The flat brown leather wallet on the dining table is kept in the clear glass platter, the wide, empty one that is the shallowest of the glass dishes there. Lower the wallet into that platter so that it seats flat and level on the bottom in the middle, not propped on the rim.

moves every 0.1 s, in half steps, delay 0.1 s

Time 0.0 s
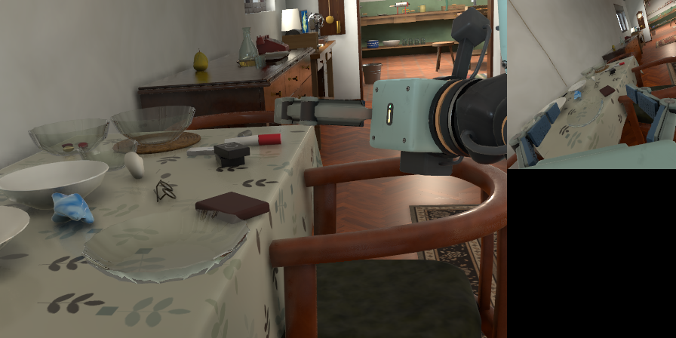C515 R526531414456510589589520541138e549437336

hold
R495502507499500498500
R489504514495498497500
R477508529491496492500
R464512545487494487500
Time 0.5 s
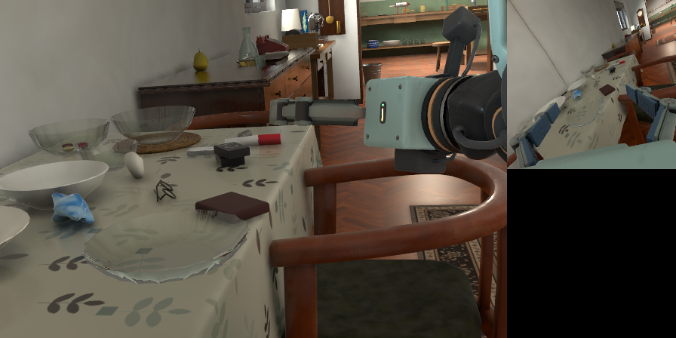C515 R524532416456513589589519542138e548437337

R450518562482492484500
R441522574478492482500
R442524587475490479500
R446524588475488479500
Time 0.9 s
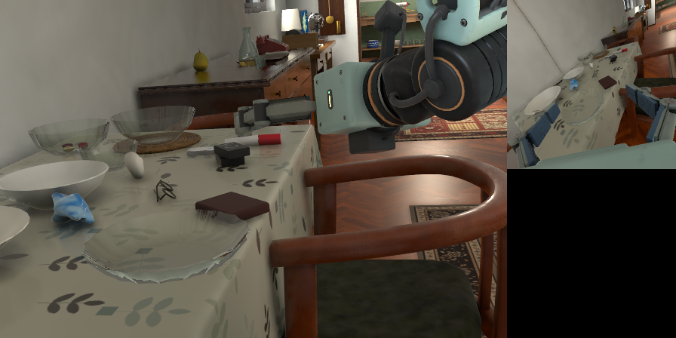C515 R513536430454530584589514544138e544430350

R451524595475488479500
R456524595474488477500
R462524599472488479500
R469522601474488480500
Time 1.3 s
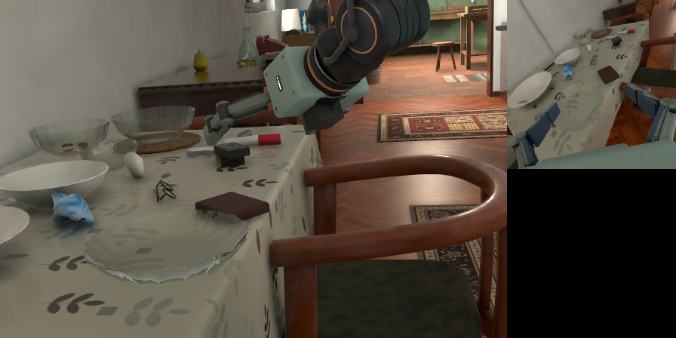C515 R502541450455552572587507549138e542421372

R474524604475490479500
R481524606474490477500e528484632
R487524604474488477500e539488646
R490522611475488479500e544500645
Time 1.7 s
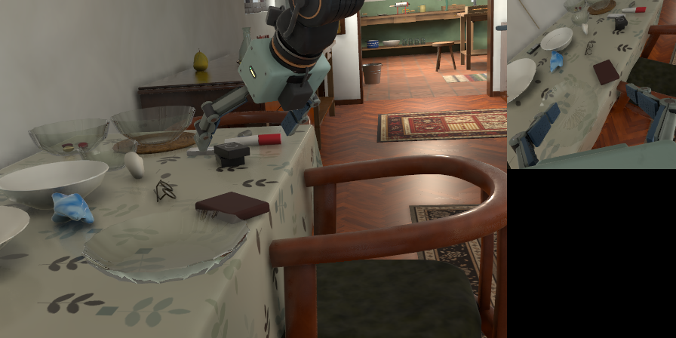C515 R497547472460571558584503554138e545418397

R491526608475488479500e535518629
R490532601474490480500
R490540601476492483500
R486548594483492488500e481568572
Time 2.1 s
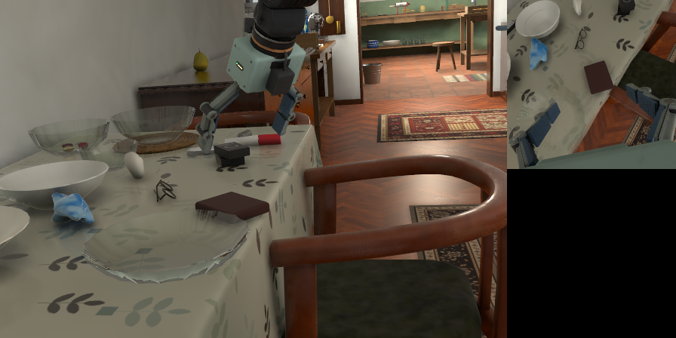C515 R495553496469586541580500560138e550421423

R483550574489494493500
R479550553
R487542534500500500500e477550519
R491532520
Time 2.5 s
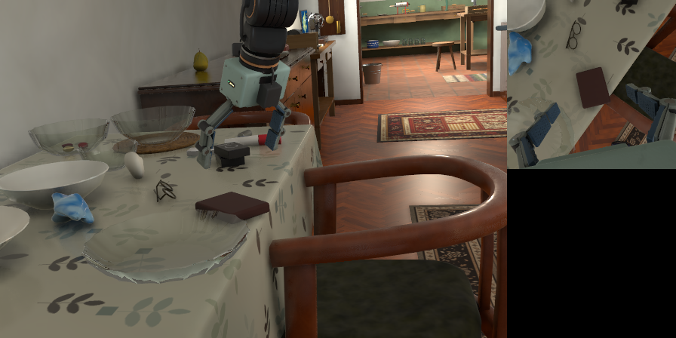C515 R491564510473590534578500563138e545436435

R491518508
hold
R499502498500500500500
hold
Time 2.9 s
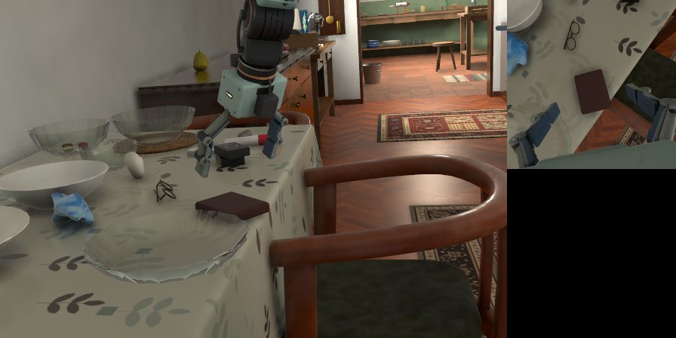C515 R490567512472590534578500563138e543441437

hold
R500502500500500500474
R498508501
R497516503
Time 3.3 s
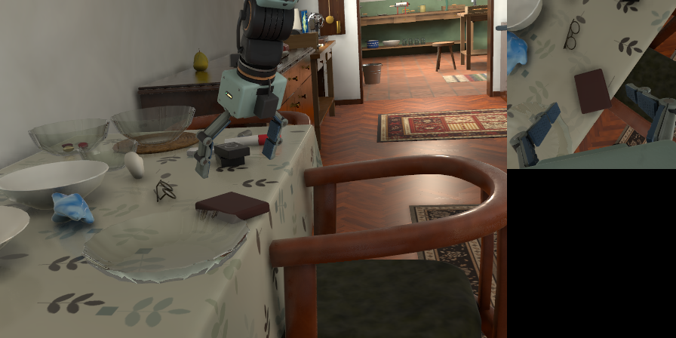C515 R490568512472590534578500563134e543441437

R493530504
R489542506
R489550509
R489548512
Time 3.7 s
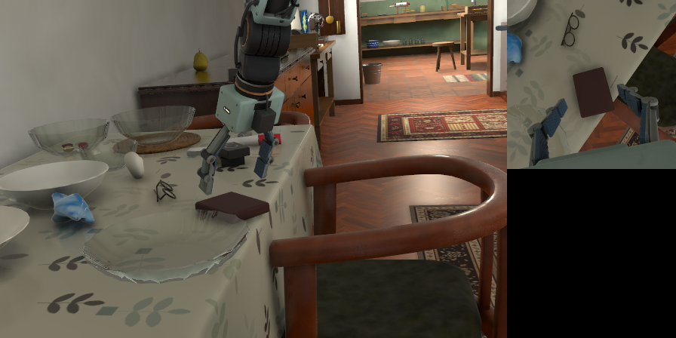C515 R488575513473590533578500563112e541446438

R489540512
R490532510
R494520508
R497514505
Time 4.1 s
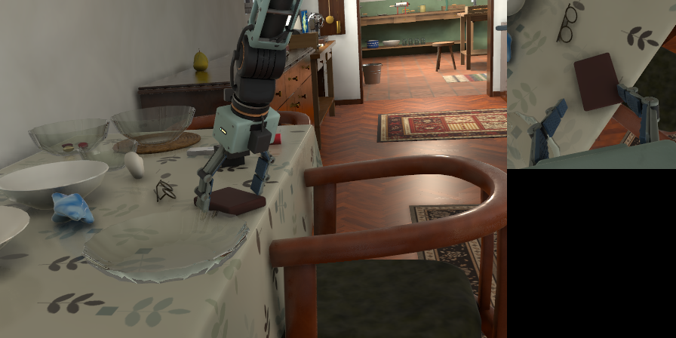C515 R486583515473590534578500563113e539455441

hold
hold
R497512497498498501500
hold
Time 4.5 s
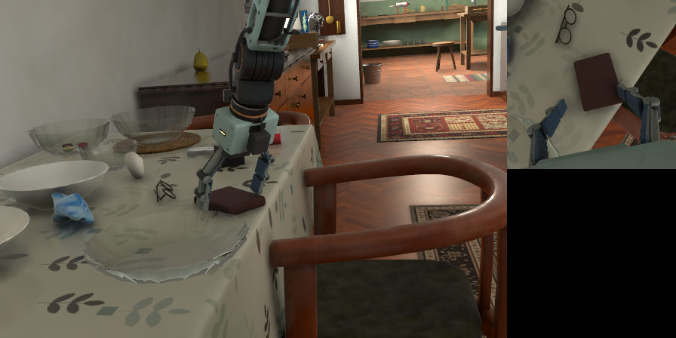C515 R486583516473590535578499563114e537457440

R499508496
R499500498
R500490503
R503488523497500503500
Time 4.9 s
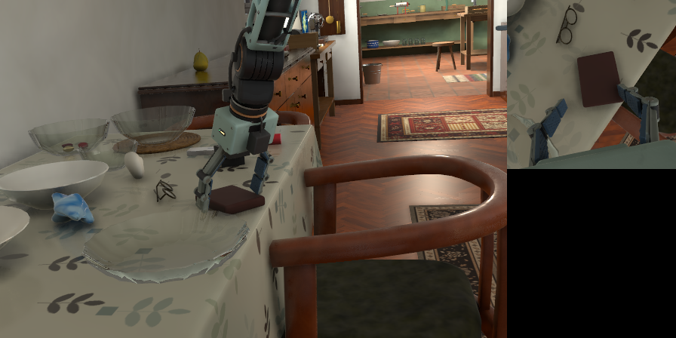C515 R486583516473590535578499563112e537456440

R503488542
R498504545
R490516532
R489518522501502502500
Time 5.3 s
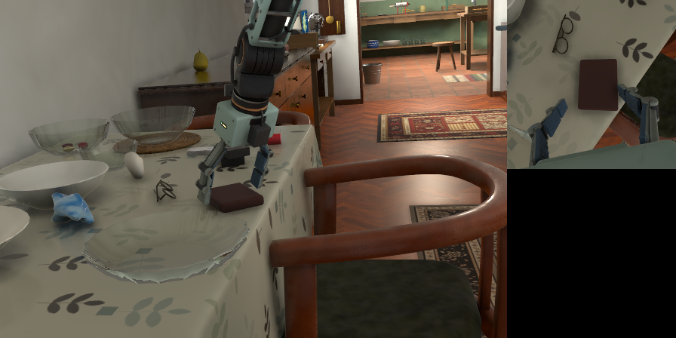C515 R486582524473590534578500563112e539459443

R492512512
R495508504
hold
hold
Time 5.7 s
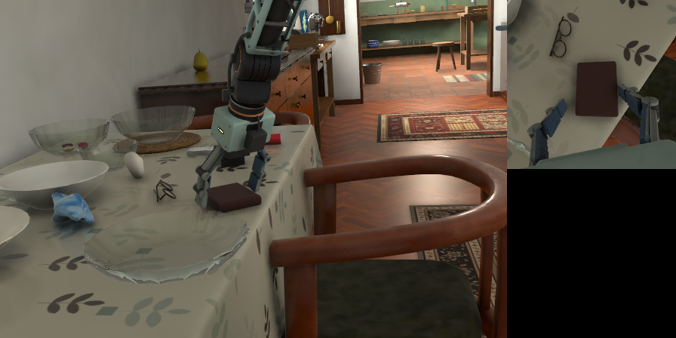C515 R484584526473590535578500562112e538464444

hold
R501500502500502500500
R501498504500506500500
R501496507500512500500
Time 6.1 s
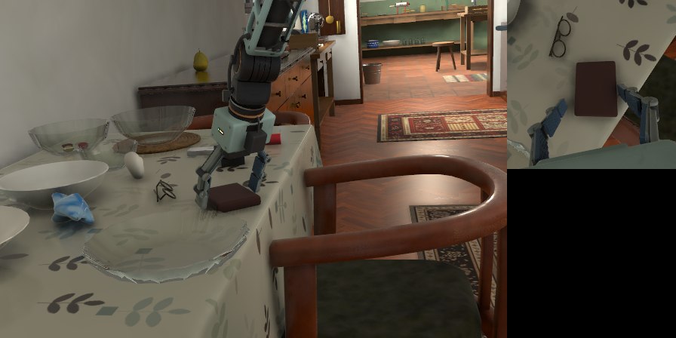C515 R485585526473590535579500561112e538464444

R503496510500520500500
R502498512500524500500
R500500513500522500500
R499502514500518500500
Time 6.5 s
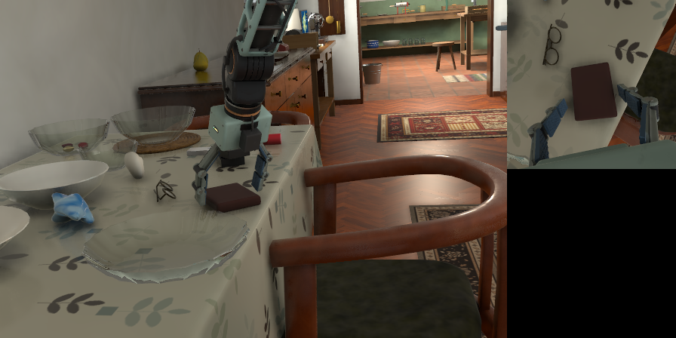C515 R485584528478590538587500549112e534467440

R497502515501514502500
R496502514502508499500
R495502512
R497502505500500500500
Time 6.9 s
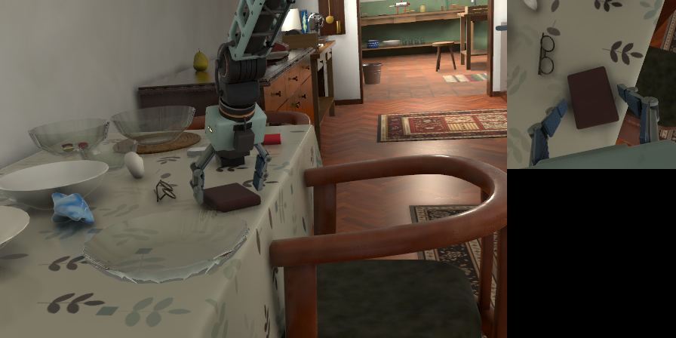C515 R484584531482590540591500542112e532473438

hold
hold
R500500500
R500500500500500500460
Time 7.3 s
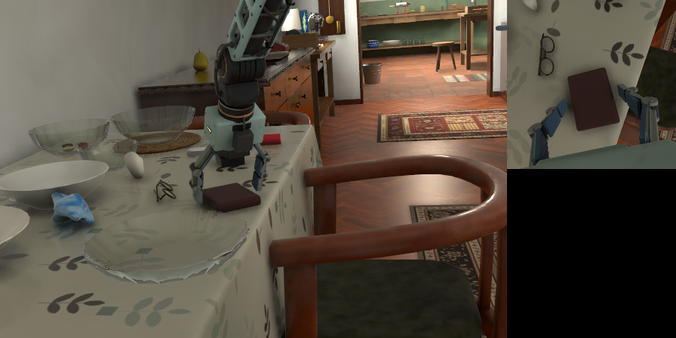C515 R484585531482590540591500542112e532474439

R500500500500500500460
R500500500500500500460
R500500500500500500460
R500500500500500500490
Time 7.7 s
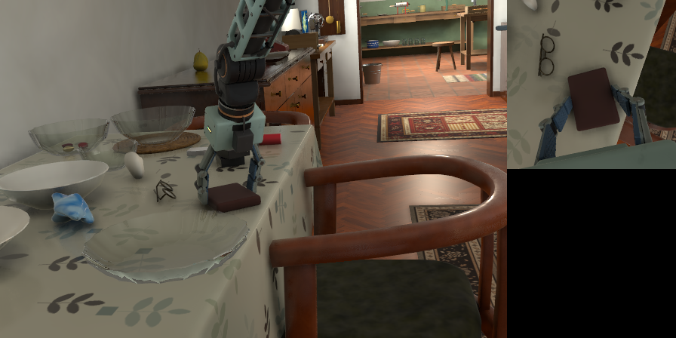C515 R484585532482590540591500542090e532474439

R500500500500500500490
R500500500500500500490
R500490500
R499478496
R497458490
R495444481
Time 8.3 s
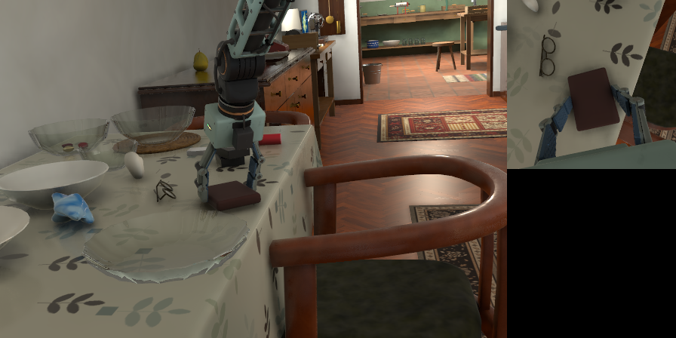C515 R484583531481590540591500542089e532472438

R489432465500498500500
R484428446500494500500
R478436425499492498500
R473454411499492498500e493436441
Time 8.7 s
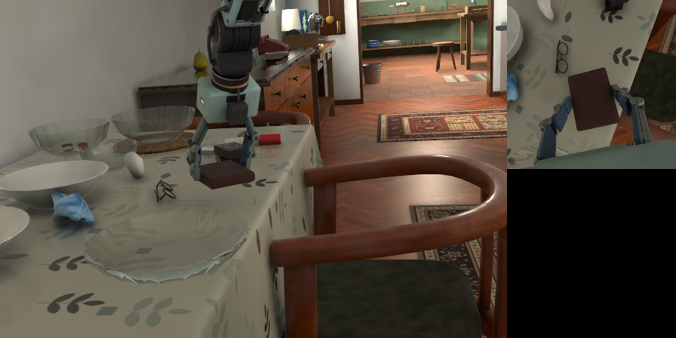C515 R482569524480589540590501544089e531458431

R470474403500490497500
R468488394499488498500
R469496396499490498500
R468502397500490500500
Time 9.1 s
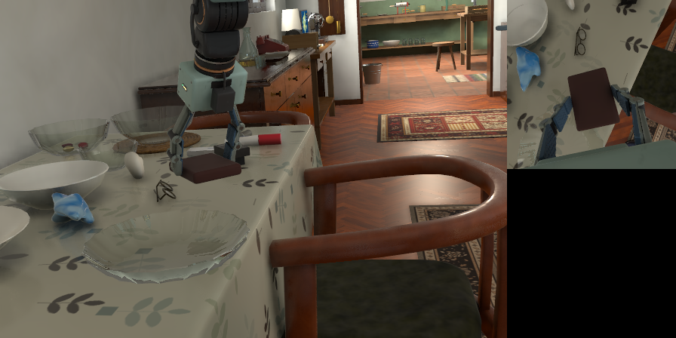C515 R476562503477590538586500551089e529446417

R468506397500490500500
R469512399499490498500
R471522402499492498500
R473528413500494500500
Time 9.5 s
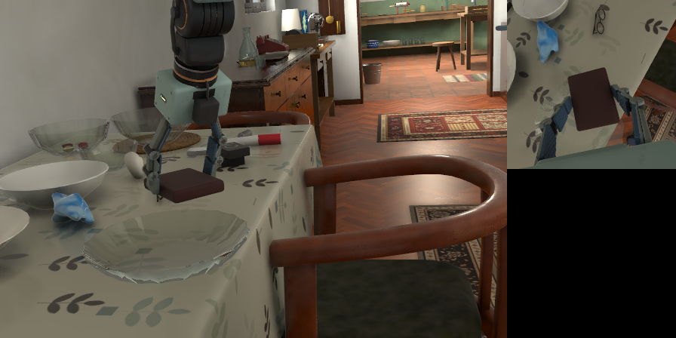C515 R469563481475590536582500557089e527442403

R479532430
R484532446498496501500
R491526466e495510494
R495518481e495508497
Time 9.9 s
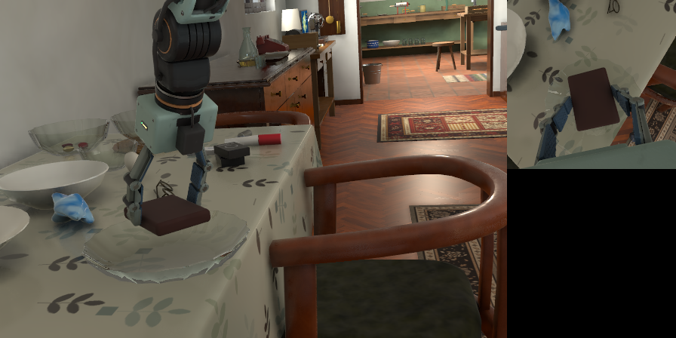C515 R465570465474590536580500560089e525445393

R497508490e497504500
Re499502498
hold
hold
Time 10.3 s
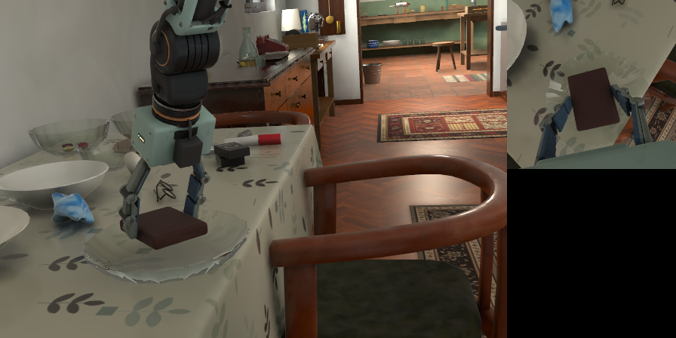C515 R464572462473590535580500560089e524446393

hold
R501506502
R501516502
R501526502
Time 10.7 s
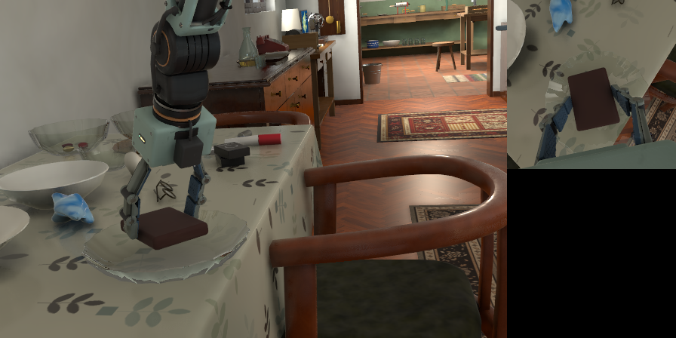C515 R464573462473590535580500560089e524446393

R500532500
R502532499
R502526499
R503522500
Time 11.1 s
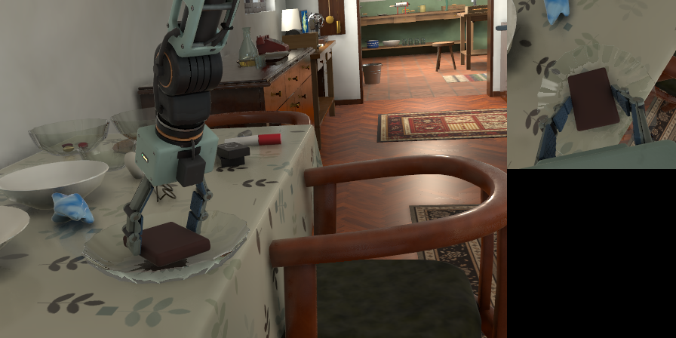C515 R464580462473590535580500560089e523450395

R500518500
R500512500
R500506500
R500502500
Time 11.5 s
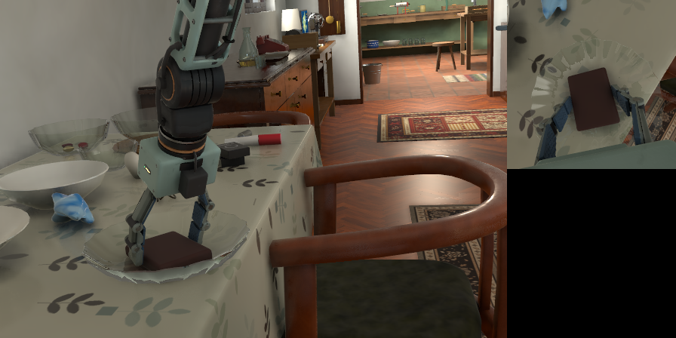C515 R464583462473590535580500560089e522453396

hold
hold
R500502500500500500540
R500502500500500500540
R499500498500500500540
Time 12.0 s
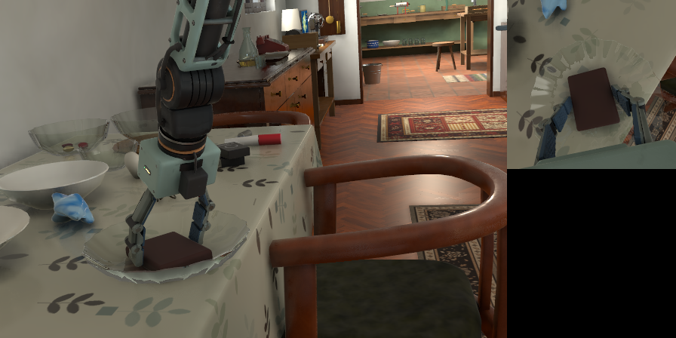C515 R464584462474590535580500560094e522453396

R499498498500500500539
hold
hold
hold
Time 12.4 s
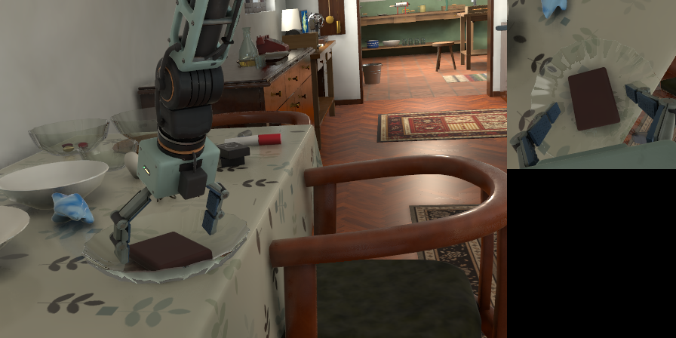C515 R464584462474590535580500560138e522453396

hold
R500496500e502494506
R501486502
R501470502
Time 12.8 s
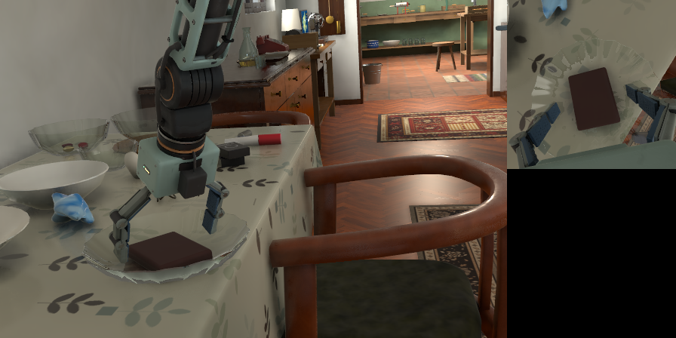C515 R464583462473590535580500560138e522453396

R502452499
R504432492
R511418486
R518410478
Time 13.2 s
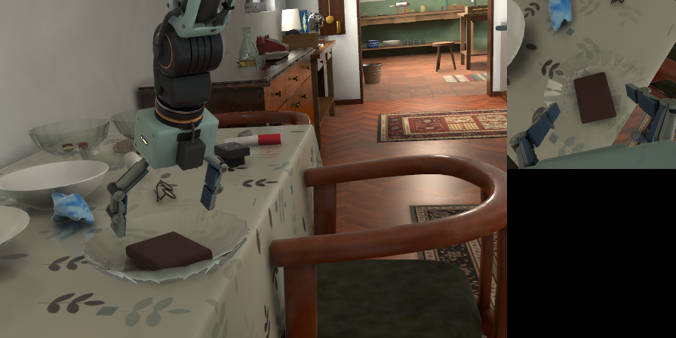C515 R465571461473590535580500560138e524446393

R523410471
R523420468e539442456
R521434472e535452461
R518450480e526468468
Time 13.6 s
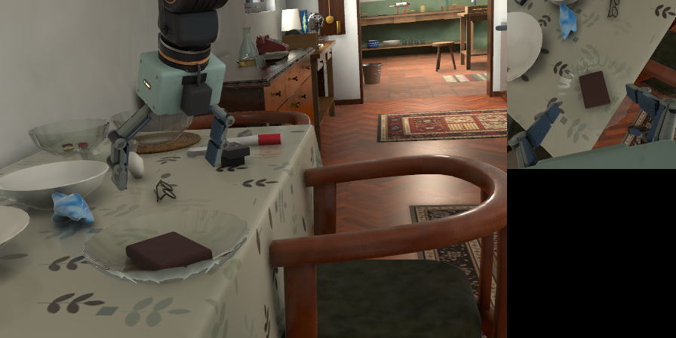C515 R469553455473590535580501560138e532432385

R511468486e518480478
R505484491e508490488
R502494499
hold
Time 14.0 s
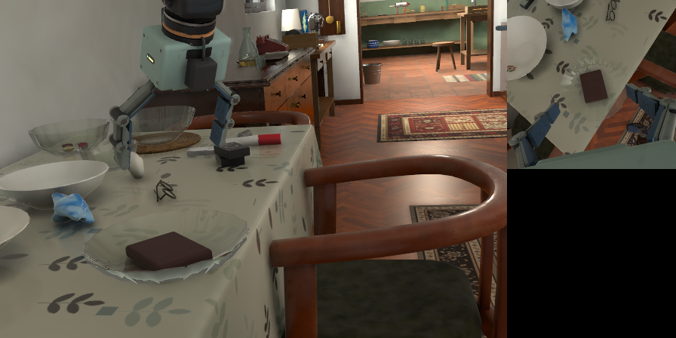C515 R472546452473590535580500560138e537426380

hold
hold
hold
hold
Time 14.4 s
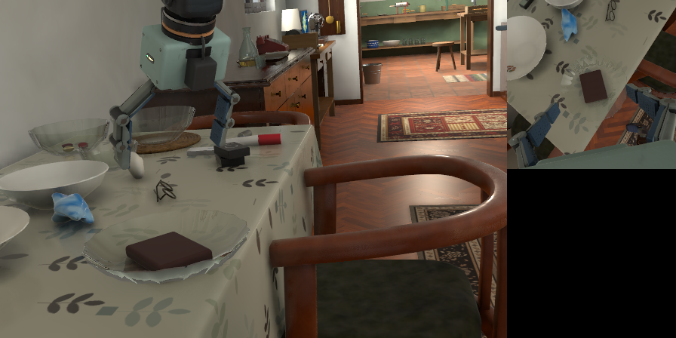C515 R472546453474590535580500560138e537426380

hold
hold
hold
hold
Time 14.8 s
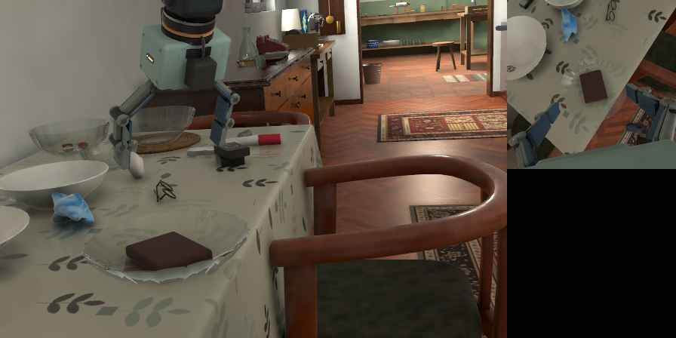C515 R472546453474590535580500560138e537426380

done
